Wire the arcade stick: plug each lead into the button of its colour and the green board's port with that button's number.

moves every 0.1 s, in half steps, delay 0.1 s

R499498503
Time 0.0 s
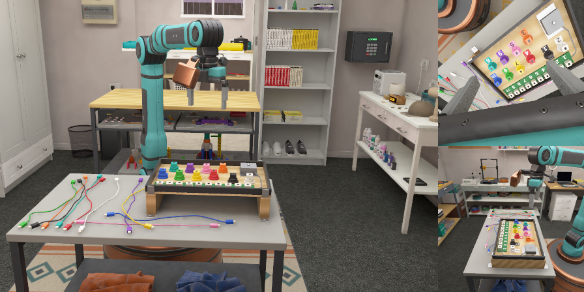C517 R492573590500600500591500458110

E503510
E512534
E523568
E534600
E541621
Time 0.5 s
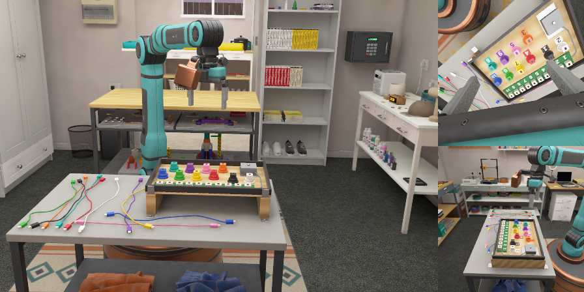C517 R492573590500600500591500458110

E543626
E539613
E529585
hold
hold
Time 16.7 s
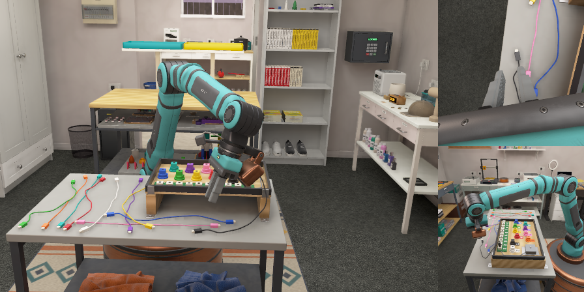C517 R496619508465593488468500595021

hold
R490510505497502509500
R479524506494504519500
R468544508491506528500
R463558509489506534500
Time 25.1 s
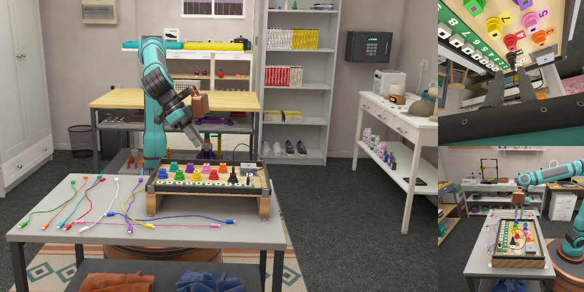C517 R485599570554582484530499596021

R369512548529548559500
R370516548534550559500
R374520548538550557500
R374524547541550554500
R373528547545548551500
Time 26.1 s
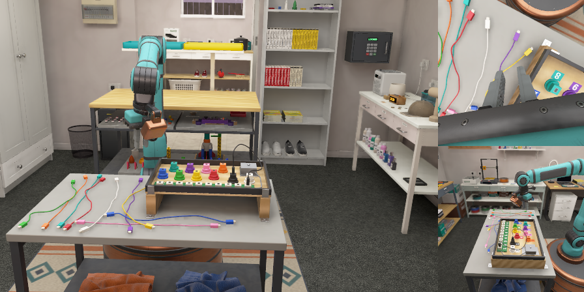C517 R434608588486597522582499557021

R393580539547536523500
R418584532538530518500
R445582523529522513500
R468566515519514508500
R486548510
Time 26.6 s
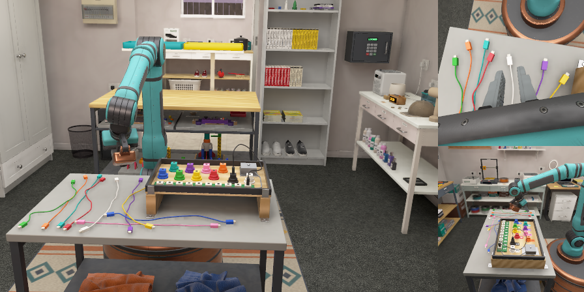C517 R415623594480583552594500535021

R494528504
R499514504502502501500
R499504502
hold
hold
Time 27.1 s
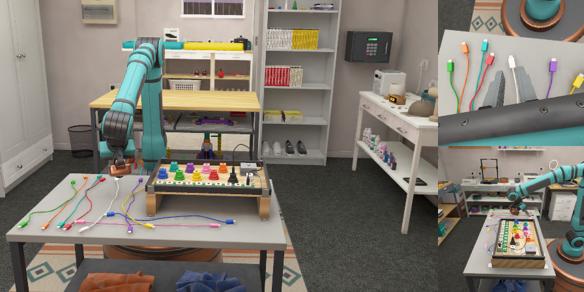C517 R413630595481580557595500532021

R496508513
R492518525
R487532538500502500500
R486542544
R488552536
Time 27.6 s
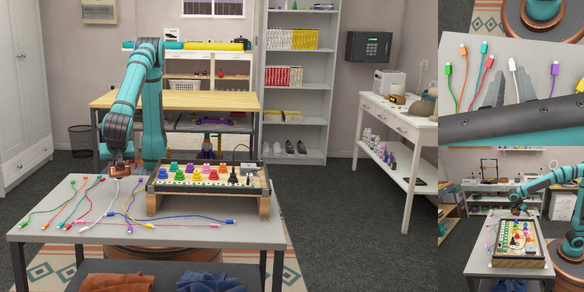C517 R412632598481580557595500532021

R493554523
R497544510
R500532506
hold
R501508503
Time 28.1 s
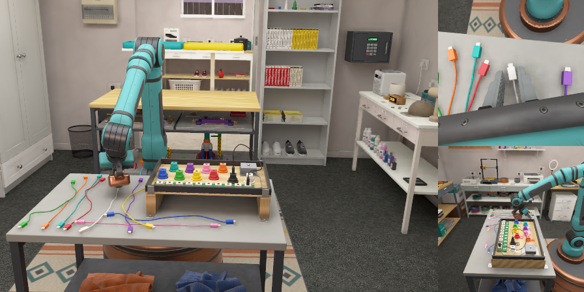C517 R411642602481580557595500531021

R499502502
hold
R499498502500500500478
hold
hold
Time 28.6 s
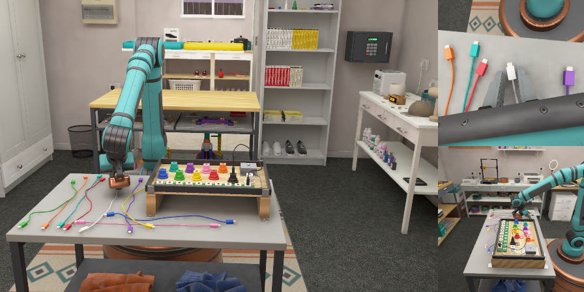C517 R411643602481580557595500531020

hold
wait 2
R499476502498500499500
R500452500496498499500
R499420496492496498500
R499396491489492496500
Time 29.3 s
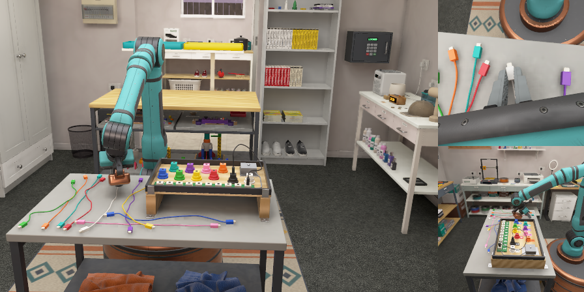C517 R411639602481580556595500531011

R501370479485488495500
R500350468481484494500
R502340454478480490500
R502340441475478488500
R503346425471476486500
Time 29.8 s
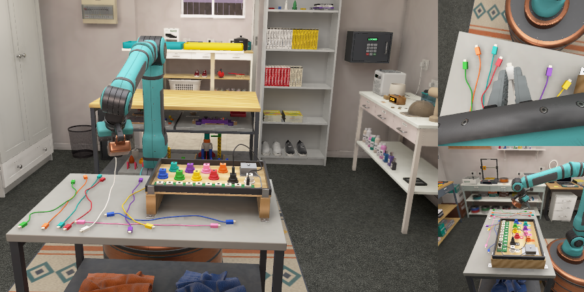C517 R411613596481587545592500540011

R507352413470474484500
R515364402469472482500
R524374392468472483500
R537390382467470481500
R545402374469470478500
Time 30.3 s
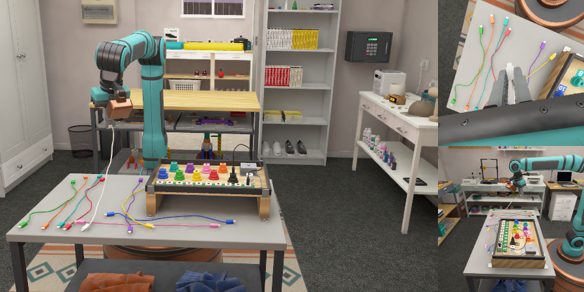C517 R413585578485596523583500556011

R556416368468470475500
R565428366468470473500
R576440365469468472500
R587450368469468469500
R601462375471466466500
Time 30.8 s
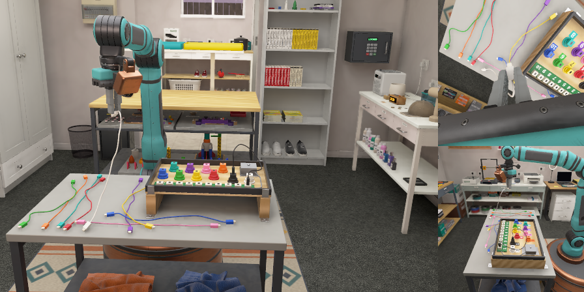C517 R425570552499600501569500572011

R615474386473466465500
R629486399475466464500
R640496410474468462500
R652508424475468461500
R658518439477468460500
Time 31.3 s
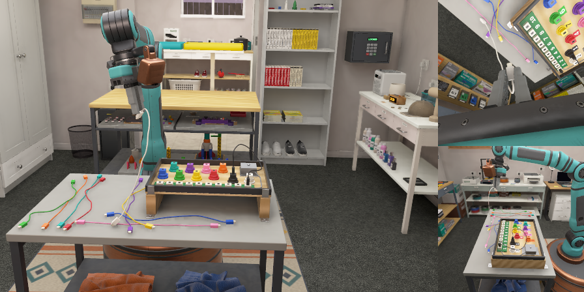C517 R449566531523596486551500586011

R662528453480468461500
R663534468482468460500
R665544486484470461500
R663554503488470460500
R656564527490472461500
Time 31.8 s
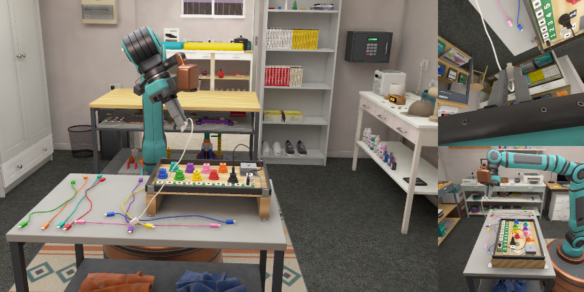C517 R481573523550585483532500595011

R646574551491472463500
R631584570493474465500
R618596584494476466500
R599614583496478468500
R583628574498480472500
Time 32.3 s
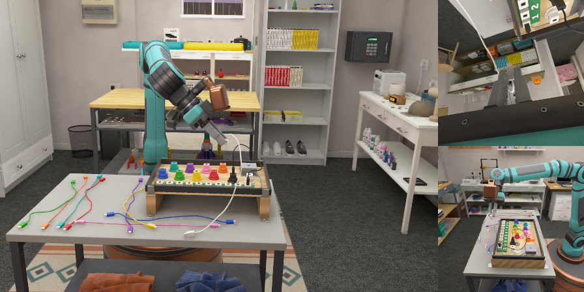C517 R508588533571570490514500599011

R560628557499484476500
R538618538500488482500
R518592523
R507562512
R502534506500498498500
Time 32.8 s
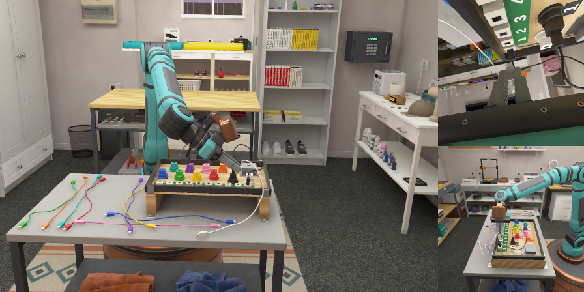C517 R518610542580559496505500600011

hold
hold
hold
hold
hold
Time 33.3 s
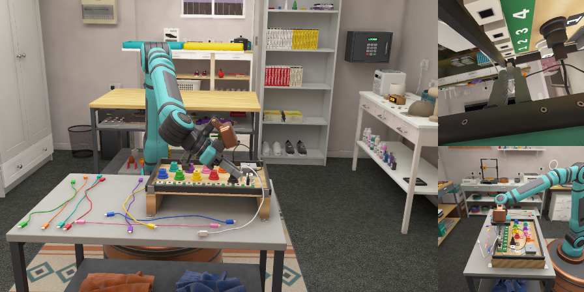C517 R518614543581559497504500600011

hold
R490496504
R484498507
R484504507
R490512504
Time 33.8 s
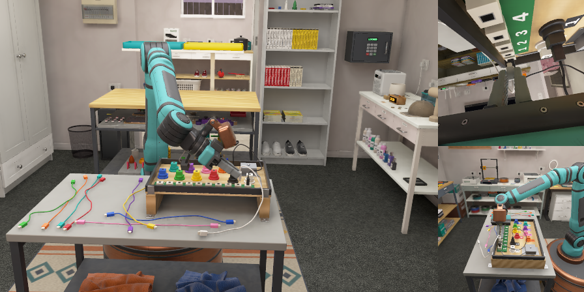C517 R517614543581559497504500600011

R494516504
R498516502
R498516504
R500518502500500502500
R502520502
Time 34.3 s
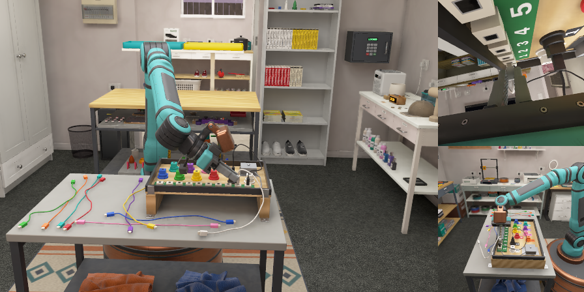C517 R516618543581559497504500600011

R504522502500500504500
R504520502
hold
R502506502500500502500
R500496502
hold
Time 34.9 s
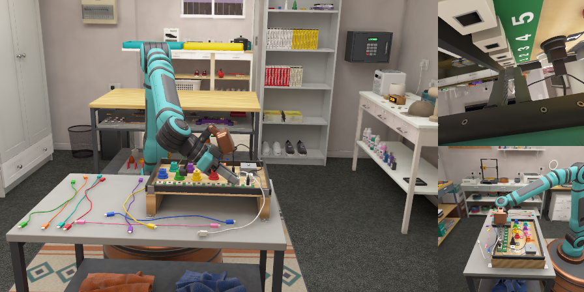C517 R516619543581559497504500600011

R498494502500500500500
hold
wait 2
R500494502500500500510
hold
hold
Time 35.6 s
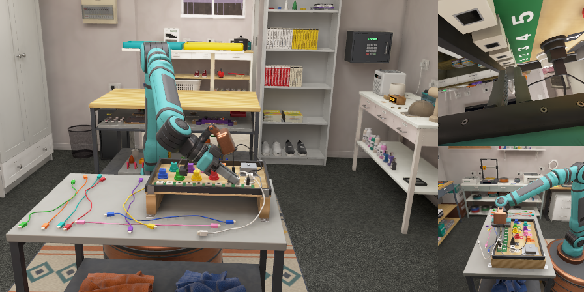C517 R516619543580559497504500600011

hold
hold
hold
R498494502
R492478502
R486454501500500502500
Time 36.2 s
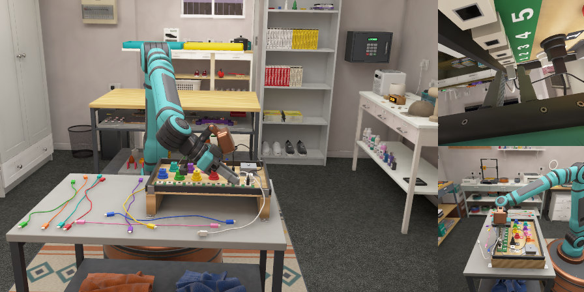C517 R516619543580559497504500600021

R476428495500496512500
R471412487499492526500
R467410467500486548500
R467420445498480564500
R468446424496478578500
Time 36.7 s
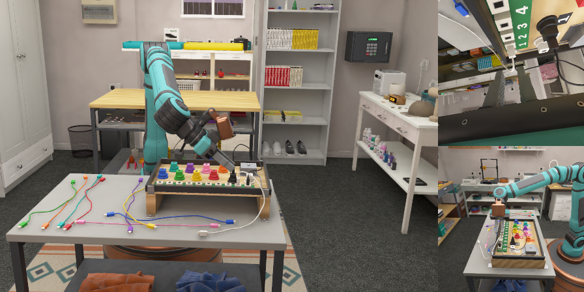C517 R512607541573568500500500600021

R468476411494476584500
R469502412491476586500
R468520415488476585500
R468534421483476585500
R465546426480476586500
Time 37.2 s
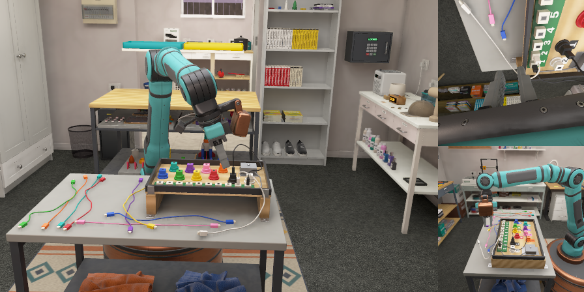C517 R506602525527596505484500599021

R466558432477474585500
R469568438477474583500
R475578448475476578500
R479584458474478572500
R486584474476480559500
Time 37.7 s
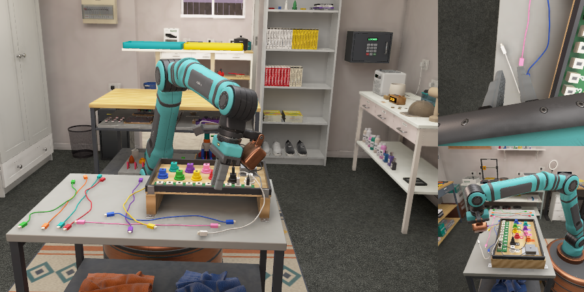C517 R500613511472596491468500595021

R491580484481484546500
R494564493487488532500
R498546499492494518500
R499526502
R499512502
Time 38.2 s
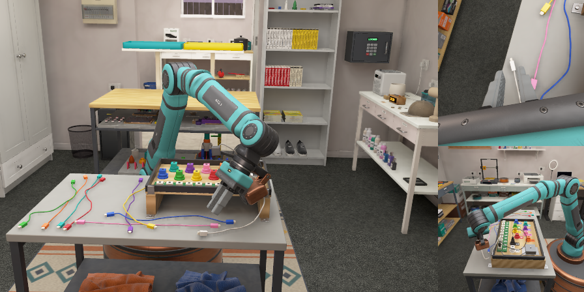C517 R498628507446581476459500591021

hold
hold
hold
hold
R489506500499502502497
R480518495498508505500
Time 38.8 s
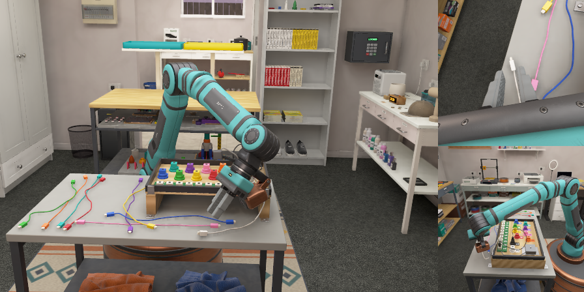C517 R498630507445580475458500591021

R471532491496512509500
R468544488496514509500
R473548491497512507500
R484548496
R494538500
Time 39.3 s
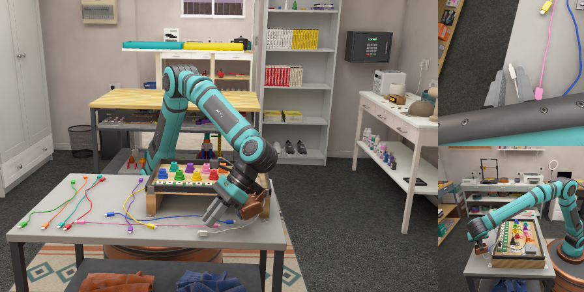C517 R493636505440577477465500594018

R497528501
hold
hold
hold
R499498502500500500481
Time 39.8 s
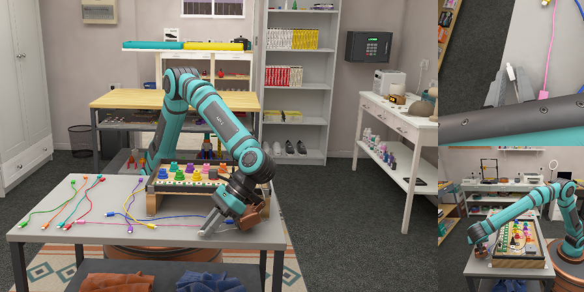C517 R492642504439576478466500594018

hold
hold
hold
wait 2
R504478506499502497500
R509456512500506494500
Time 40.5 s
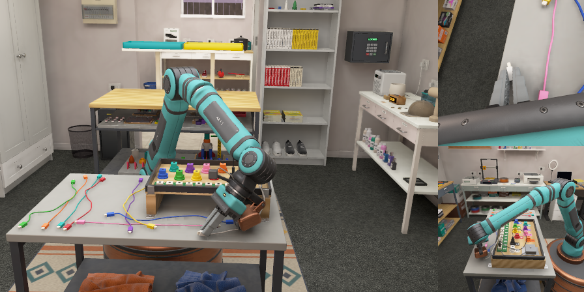C517 R492642504439576478466500594008

R515430518503516486500
R520416522506528477500
R527406528507542465500
R534402533509552455500
R540404540505558448500
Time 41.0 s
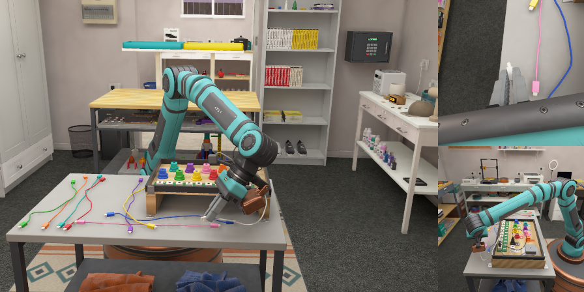C517 R495631507445583487478501598008

R544410543502560446500
R547418545497562446500
R549426547493564444500
R551434549488564445500
R553442551483564444500
